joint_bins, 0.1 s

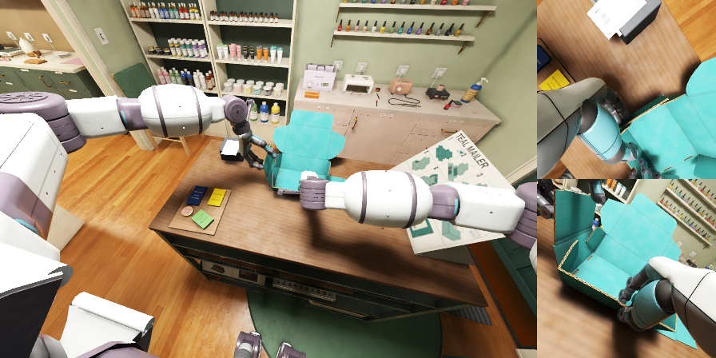R joints 81 35 -104 118 18 -80 100, 593 -14 47, 16 0 -99, 99 -2 16, 0, tips 24 49 153, 36 66 154, 7 68 151. L joints 91 53 -96 101 96 -66 134, 657 162 146, 1 -82 -57, 0 -57 82, 51, tips 21 -23 153, 30 -95 155, 6 -94 155. Torso joints 563. Base. Head 14 49. Camera 108 19 661, 64 16 -75, 25 -97 0

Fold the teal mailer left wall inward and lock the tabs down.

132 126 132 118 158 133 111 0 128 128 128 128 128 128 128 128 128 129 125 128 129 127 128 132 111 128 128 128 128 129 128 127 128 128 128 128 128 128 128 128
